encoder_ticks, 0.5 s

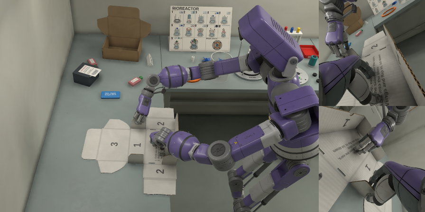R joints 71 27 -45 50 85 -59 -96, 639 -176 862, 41 -2 -91, 5 100 1, 16, tips 15 31 124, 24 62 125, 6 62 125, -10 40 66. L joints 81 18 -86 63 91 -43 -41, 535 -20 818, 0 1 -100, -26 96 1, 50, tips 15 -15 124, 24 -79 126, 6 -79 125, -10 -40 66. Torso joints 479. Base. Camera 624 1122 2137, -5 -74 -67, -100 3 4
2858,2350,1542,2621,3014,1381,961,16,15,31,124,24,62,125,6,62,125,-10,40,66,2971,2256,1074,2762,3089,1559,1579,50,15,-15,124,24,-79,126,6,-79,125,-10,-40,66,479,0,0,2048

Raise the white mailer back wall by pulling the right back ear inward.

2861,2344,1541,2617,3010,1384,965,0,15,39,124,24,53,125,6,52,125,-10,40,67,2967,2237,1060,2730,3078,1552,1581,56,15,-15,124,22,-87,126,7,-83,128,-10,-40,66,478,0,0,2048
